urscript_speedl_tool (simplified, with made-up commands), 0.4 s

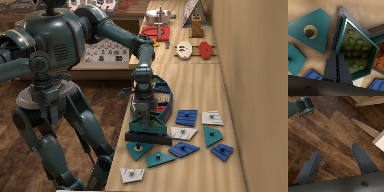R -358 666 1176, 0 100 0, 70 0 -71, 61. L -24 769 1275, 1 100 1, 24 -1 97, 2. Base. Camera 847, -2 45 89, 100 4 0

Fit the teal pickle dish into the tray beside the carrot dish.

right: speedl(in_tool([0.000, 0.000, 0.000, 0.00, 0.00, 0.00]), a=5)
right: rq_move(113)
left: speedl(in_tool([0.001, 0.000, 0.025, 0.00, 0.00, 0.00]), a=5)
left: rq_move(254)
set_base([0.000, 0.000, 0.000])
